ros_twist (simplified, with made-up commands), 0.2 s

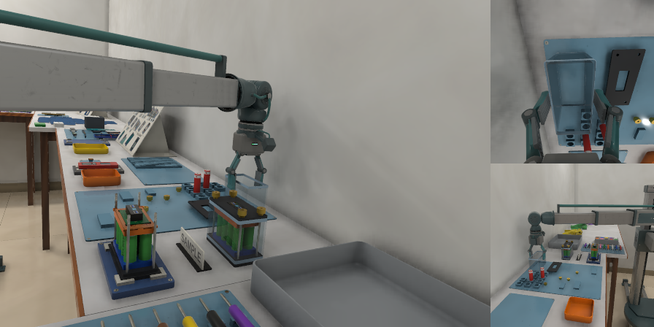R 414 -816 867, -1 0 -100, -1 100 0, 68. Base. Camera -307 -379 1086, 84 -50 -19, -50 -86 9

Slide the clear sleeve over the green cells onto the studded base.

twist: {linear: {x: 0.000, y: 0.000, z: 0.000}, angular: {x: 0.00, y: 0.00, z: 0.00}}
gripper: {position: 0.054}
cmd_vel: {linear: {x: 0.000, y: 0.000}, angular: {z: 0.00}}
